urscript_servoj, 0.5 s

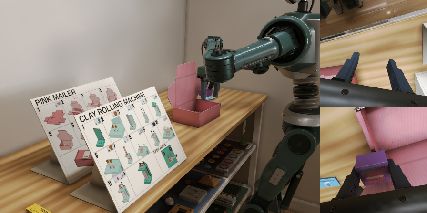R joints 45 29 -56 107 38 -102 69, 466 -130 124, 27 -7 -96, 22 98 -1, 51. L joints 62 65 -66 137 81 -97 40, 310 232 208, 1 0 -100, 49 87 1, 54. Torso joints 467. Base. Camera -160 1498 570, 46 -84 -30, -87 -49 2
servoj([0.7781, 0.4988, -0.9838, 1.8668, 0.6599, -1.7775, 1.2127]) # right
rq_move(137) # right
servoj([1.0855, 1.1407, -1.1494, 2.3968, 1.4091, -1.6944, 0.6896]) # left
rq_move(129) # left
set_torso([0.467])
set_base([0.000, 0.000, 0.0000])

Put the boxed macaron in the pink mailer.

servoj([0.8464, 0.3330, -1.0655, 1.7150, 0.6317, -1.7430, 1.1757]) # right
rq_move(141) # right
servoj([1.0845, 1.1414, -1.1497, 2.3967, 1.4083, -1.6927, 0.6887]) # left
set_base([0.000, 0.000, 0.0002])
